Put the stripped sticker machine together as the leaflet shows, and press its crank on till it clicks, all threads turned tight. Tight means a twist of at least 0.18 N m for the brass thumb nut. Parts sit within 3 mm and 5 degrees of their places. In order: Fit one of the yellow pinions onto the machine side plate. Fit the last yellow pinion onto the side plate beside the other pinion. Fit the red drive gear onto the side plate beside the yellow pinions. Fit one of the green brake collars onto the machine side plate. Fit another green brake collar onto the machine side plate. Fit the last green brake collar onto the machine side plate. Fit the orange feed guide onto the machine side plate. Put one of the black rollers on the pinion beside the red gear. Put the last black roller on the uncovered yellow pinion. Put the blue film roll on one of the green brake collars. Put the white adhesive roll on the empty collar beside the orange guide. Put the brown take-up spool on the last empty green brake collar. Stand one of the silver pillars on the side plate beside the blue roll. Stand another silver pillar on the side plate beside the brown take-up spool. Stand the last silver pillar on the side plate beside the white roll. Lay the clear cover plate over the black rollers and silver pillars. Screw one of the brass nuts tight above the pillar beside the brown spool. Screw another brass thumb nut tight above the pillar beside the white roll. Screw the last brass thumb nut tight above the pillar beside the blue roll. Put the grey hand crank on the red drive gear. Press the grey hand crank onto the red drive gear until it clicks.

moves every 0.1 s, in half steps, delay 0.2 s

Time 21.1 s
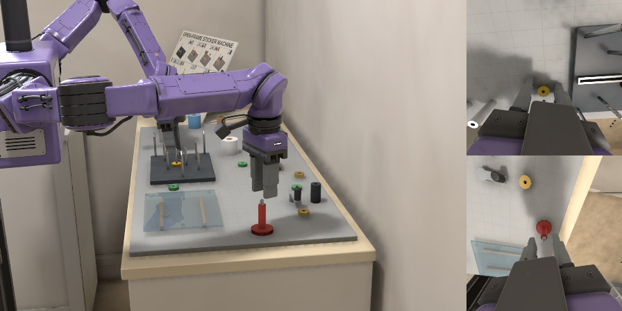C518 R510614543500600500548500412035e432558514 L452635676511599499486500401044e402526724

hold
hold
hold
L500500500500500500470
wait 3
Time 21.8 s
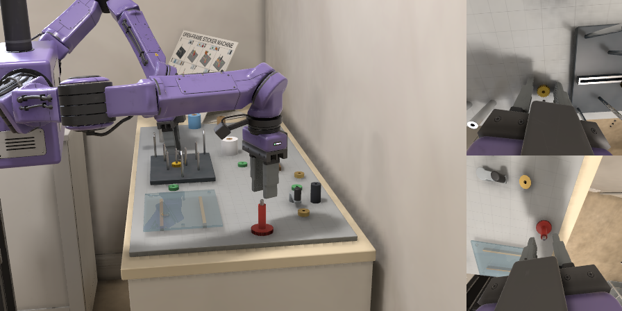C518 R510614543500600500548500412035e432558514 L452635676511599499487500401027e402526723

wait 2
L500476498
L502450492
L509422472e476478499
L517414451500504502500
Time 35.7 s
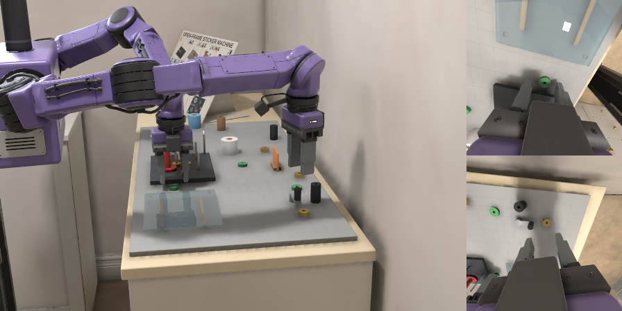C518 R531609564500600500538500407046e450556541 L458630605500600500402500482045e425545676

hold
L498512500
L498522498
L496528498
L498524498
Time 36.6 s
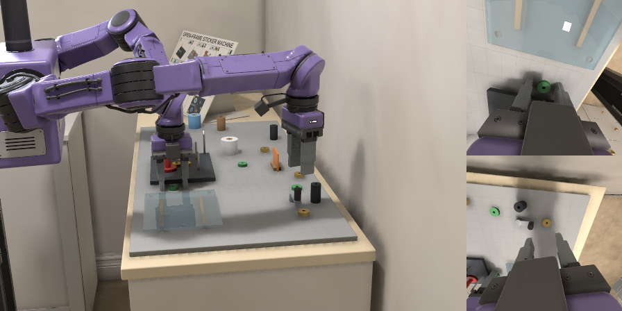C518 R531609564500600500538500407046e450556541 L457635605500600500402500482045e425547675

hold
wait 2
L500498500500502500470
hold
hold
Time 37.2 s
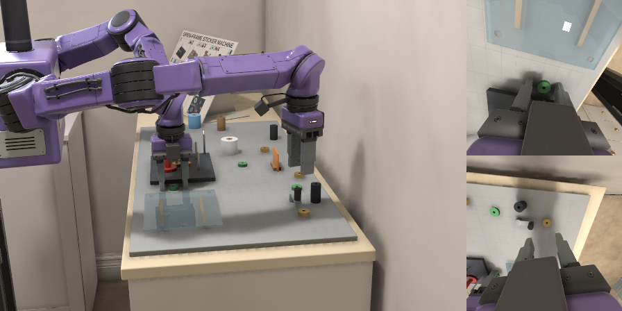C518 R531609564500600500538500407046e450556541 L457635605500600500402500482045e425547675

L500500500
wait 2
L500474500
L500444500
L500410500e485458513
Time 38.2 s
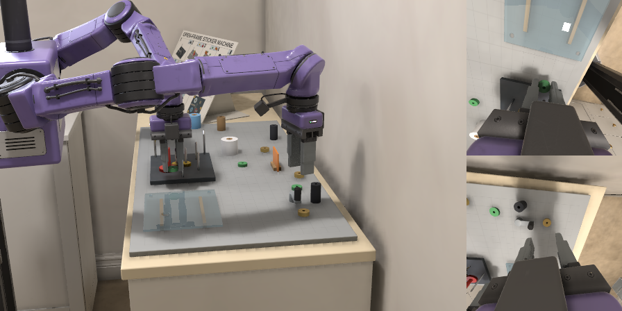C518 R531609564500600500538500407046e450556541 L458620605500600500401500483024e423541677

L561460601502508500500
L568502614500510500500
L563530603500508500500
L540550568
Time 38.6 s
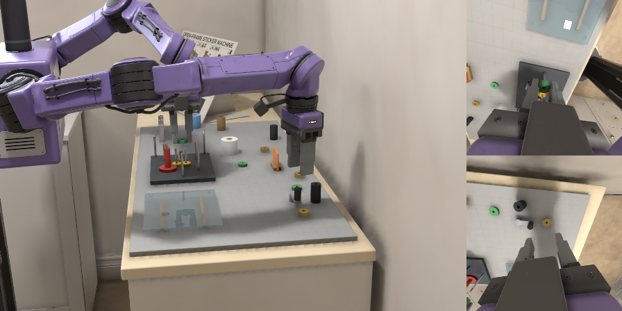C518 R531609563500600500538500407046e450556540 L465608617500600500401500486024e421536685

L522554535
L507540510
hold
hold
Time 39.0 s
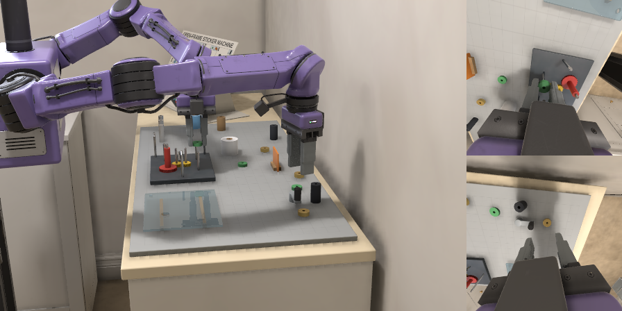C518 R531609564500600500538500407046e450556540 L472616629500600500401500488024e423540694

hold
hold
hold
hold
hold
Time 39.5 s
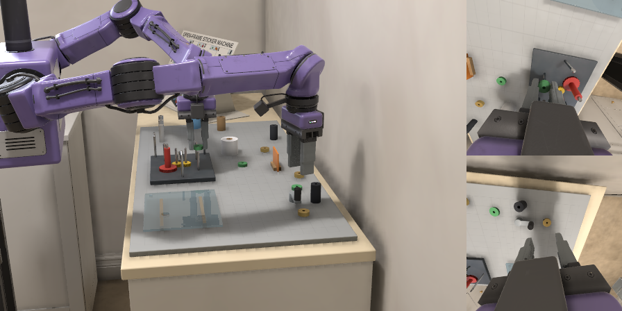C518 R531609564500600500538500407046e450556540 L472617629500600500401500488024e424541694

hold
L498504500
L498508500e504510504
L498514500
L498516502
L500514502
hold
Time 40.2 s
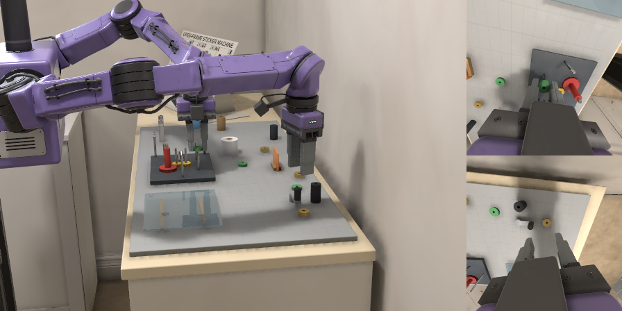C518 R531609564500600500538500407046e450556540 L472618628500600500401500488024e424542695

hold
hold
L500516500
L500536500
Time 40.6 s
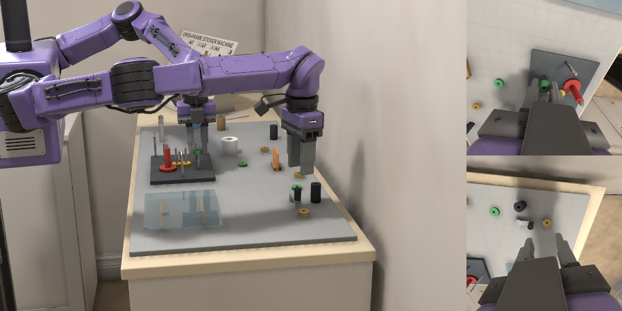C518 R531609564500600500538500407046e450556540 L472620629500600500401500488024e424543695

L498552500
L500556500
L498546500
L500532500
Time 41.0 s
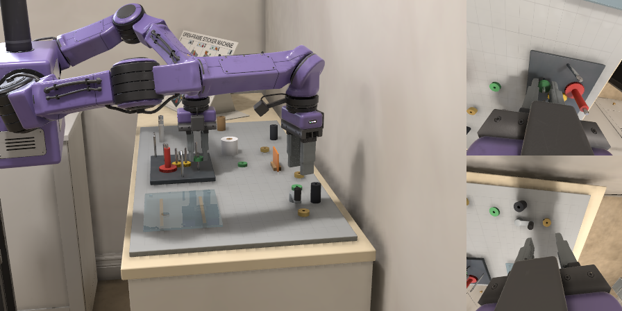C518 R531609564500600500538500407046e450556540 L472626629500600500401500488024e425545694

L500516500
hold
hold
hold
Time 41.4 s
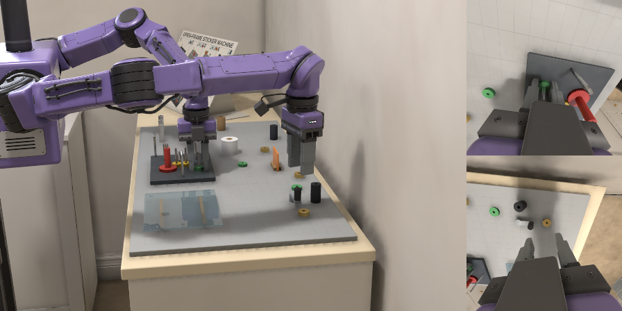C518 R531609564500600500538500407046e450556540 L472631629500600500401500488024e426548693

L500500502500502500511
hold
hold
hold
hold
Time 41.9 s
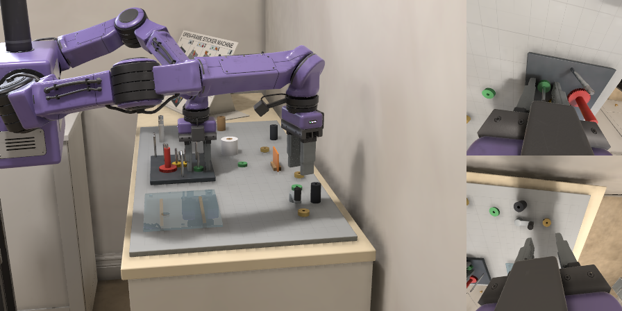C518 R531609564500600500538500407046e450556540 L472632629500600500401500489035e426548694

hold
R501482520 L498472500e498492506
R504470544 L500444500
R505480590 L502410508
R505510628 L507400522
R508542651e529522590 L519404557e478462541
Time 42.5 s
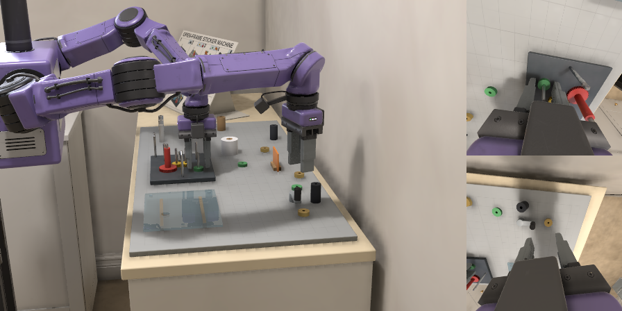C518 R531607566500600500538500407046e451555542 L472628629500600500401500489035e426546694

R508564649 L533422592500502502504e479478563
R508584621 L545446625e480494581
R505596586 L550468643500504500504e479502585
R501594548 L552480651500504500500e478510583
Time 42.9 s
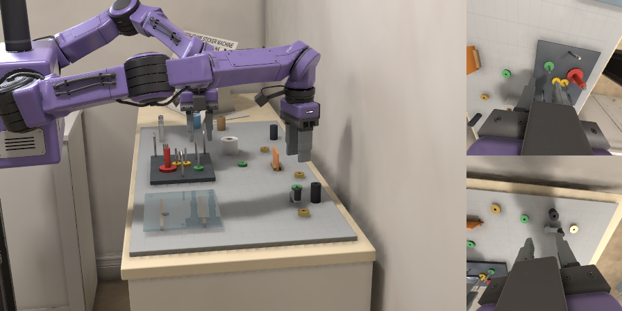C518 R532612589500600500538500407046e455557556 L474612636500600500401500489039e422540700

R501582520 L552484653502504500500e478516575
R500552506 L552484653502504500500e481520565
L554484653e483520555
L554488653500504500500e485522547
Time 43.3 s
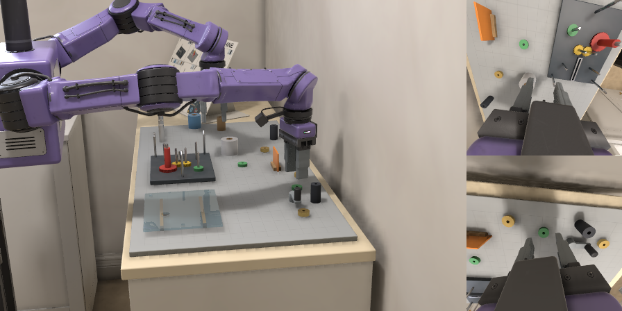C518 R532626600500600500538500407046e457564565 L482607658500600499400500491043e418541715

L550492647500504500503e490524538
L538512614e497530528
R500500498 L524532573
L512532533
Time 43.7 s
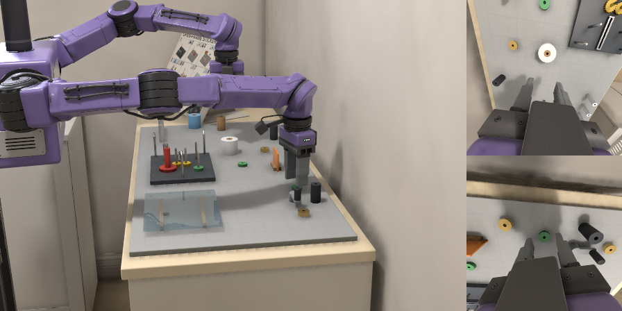C518 R532630601500600500538500407046e457566565 L491604688500600499400500494046e416545723

hold
hold
hold
hold
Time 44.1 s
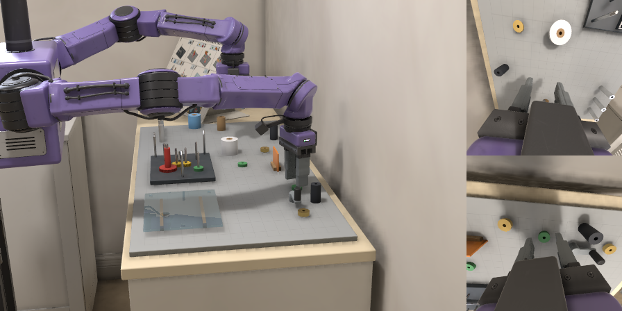C518 R532631601500600500538500407046e457566565 L495609697499600499400499495046e416549726

hold
hold
R502510502
R504520502500498500500
R504526502
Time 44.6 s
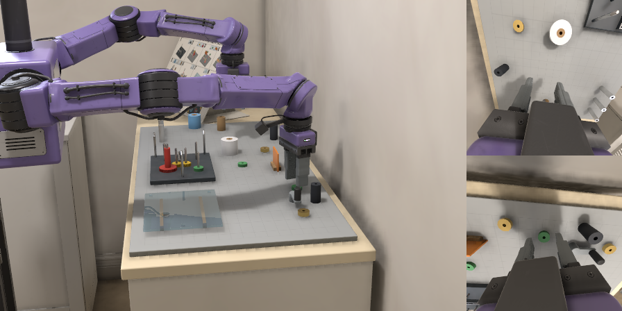C518 R532630601500600500538500407046e457566565 L495609697500600500400500495046e416549726

R502524502
hold
L498500500
R500500500
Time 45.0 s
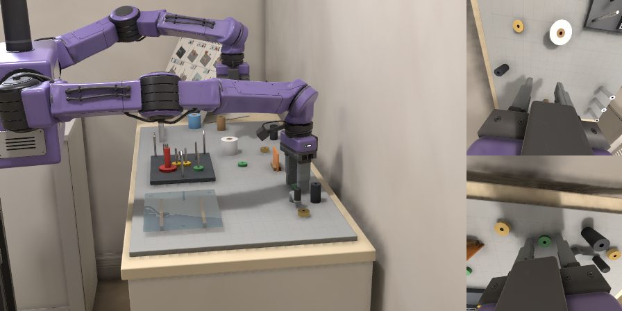C518 R533634601500600500539500408046e457568566 L495609697500600500400500495046e416549726

hold
hold
hold
hold
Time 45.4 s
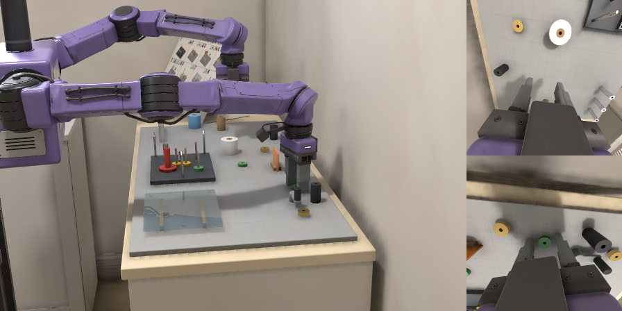C518 R533635601500600500539500408046e457568567 L494609697500600500400500495046e416549726

R500500500500500500470 L500500500
hold
hold
hold
hold
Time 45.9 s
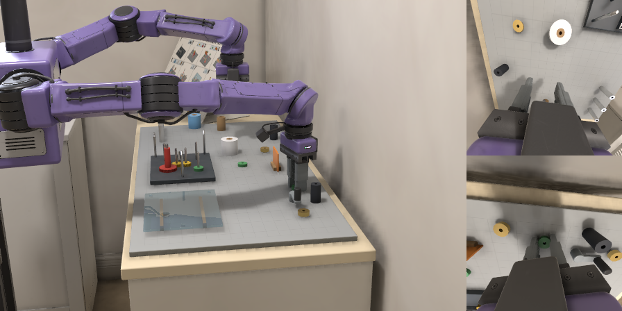C518 R533635601500600500539500408024e457568567 L495609697500600500400500495046e416549726

hold
R494474504
R483448513
R454432538
R418438566500498500500
R391450586500496502500e486444457
R379460596500496502500
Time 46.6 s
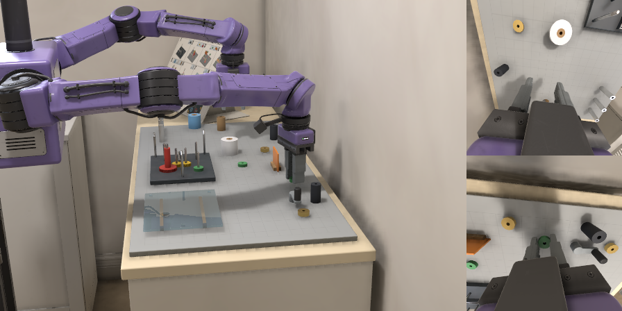C518 R531628603500600500539500408024e457563564 L495609697500600500400500495046e416549726

R375464599502496502500
R374466601500496502500
R372466601500496502500e489454517
R372466603500496502500e490458530
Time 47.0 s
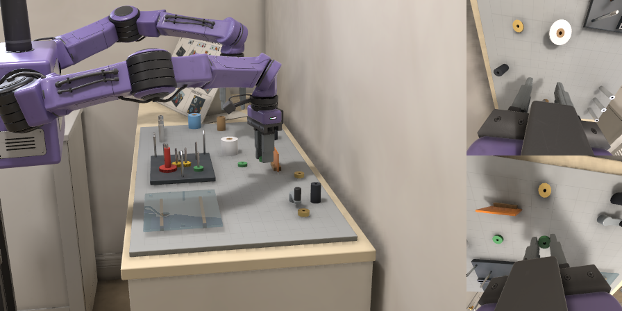C518 R511621618501600500540499409024e454553558 L495609697500600500400500495046e416549726

R374464603502496502500e490462538
R376466602502496502500e487460547
R385476594500496502500e489468553
R397492583500496502500
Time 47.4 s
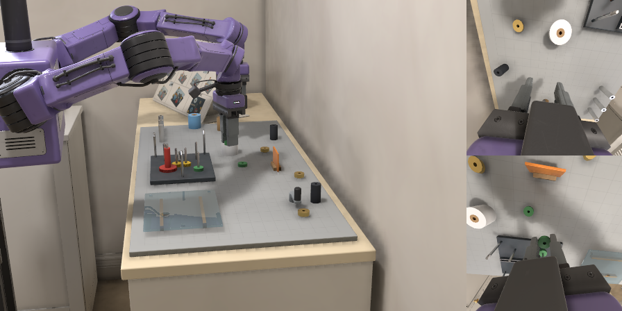C518 R490615635500600500543500409024e452545561 L495609697500600500400500495046e416549726

R429516556
R460534532
R485534509
R496520502
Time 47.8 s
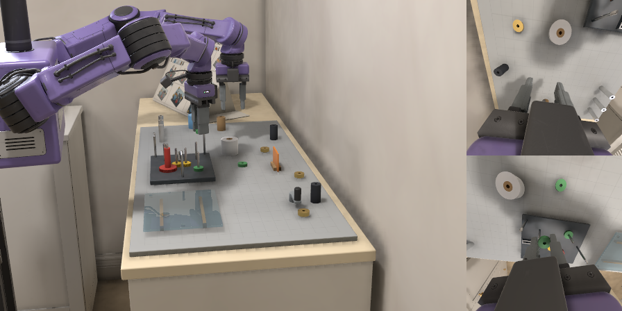C518 R472613649500600499545500410024e450541570 L494609697500600500400500495046e416549726

hold
hold
hold
hold
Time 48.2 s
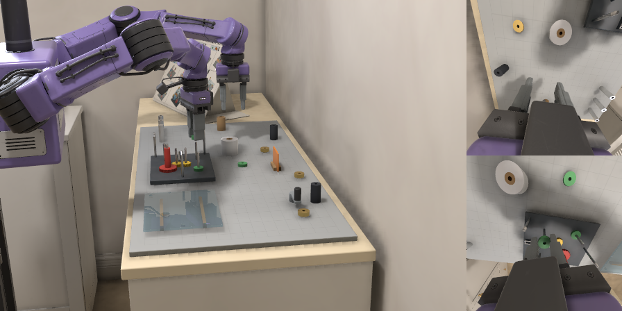C518 R470617651499600500545500410024e451542571 L495609697500600500400500495046e416549726

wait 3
R500506500
R500512500
R500518500
R500518500
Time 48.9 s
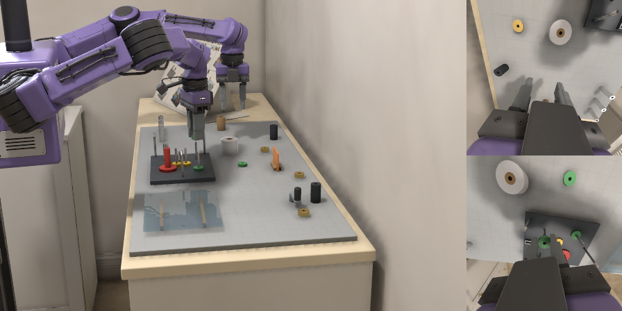C518 R470617651499600500545500410024e451542571 L494609697500600500400500495046e416549726

R498514500
hold
R500504500
hold
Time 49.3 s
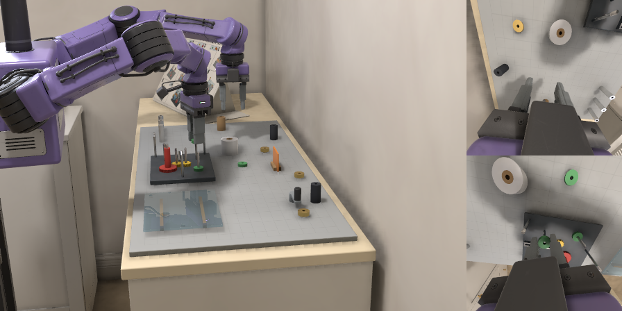C518 R470619651499600500545500411024e451543572 L495609697500600500400500495046e416549726

hold
R500516500e506514498
R500536500
R500552500
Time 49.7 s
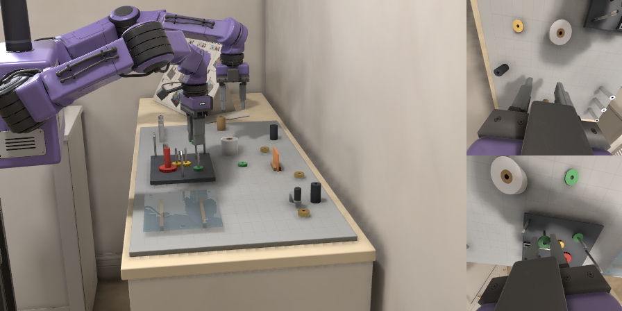C518 R470620651499600500545500411024e451543572 L495609697500600500400500495046e416549726

R502556500
R500546500
R500532500500500498500
R500516500
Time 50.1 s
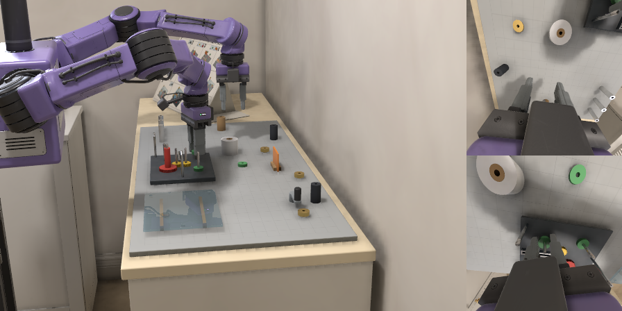C518 R470627651499600500545500411024e453547573 L495609697500600500400500495046e416549726

hold
R500502500
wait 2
R500502500500500500511
hold
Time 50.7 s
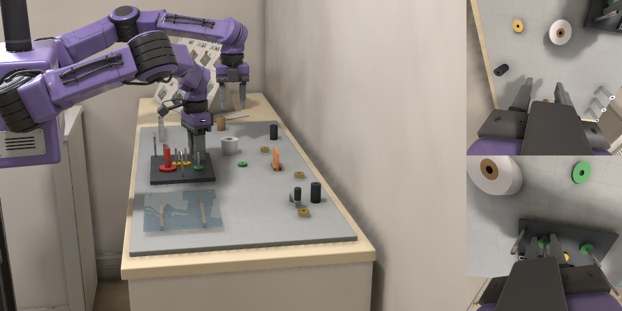C518 R470631651500600500545500411024e453548573 L494609697500600500400500495046e416549726

hold
hold
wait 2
R500472500e498494494
R500442498
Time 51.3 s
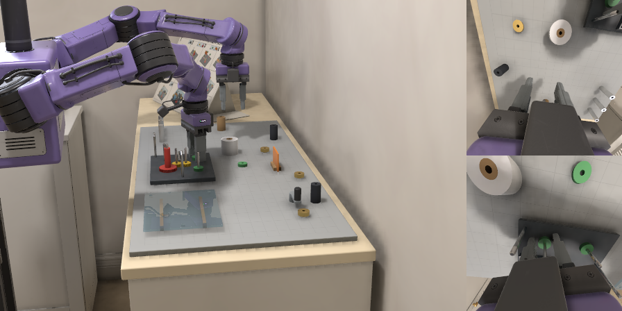C518 R470632651500600500545500411035e453548573 L495609697500600500400500495046e416549726

R506408494
R517398483500502500504e483456477
R546402460500506498500e486466461
R576422436502514498521e489480445 L500496496
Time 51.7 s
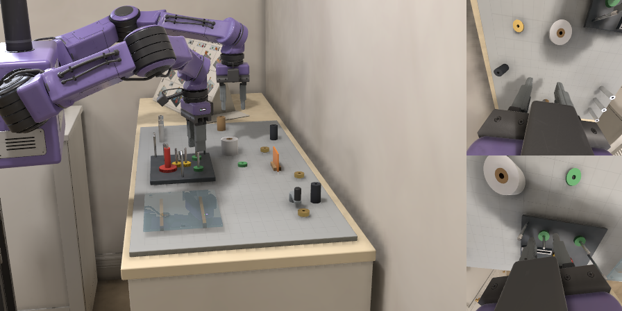C518 R470622650500600500545500411035e452545572 L495609697500600500400500495046e416549726

R605448411502518496500e493494438 L503482480
R620468396502522494518e497506438 L506468456
R626480391500522494500e499514444 L509478410
R626484389500522492512e500516454 L513500371
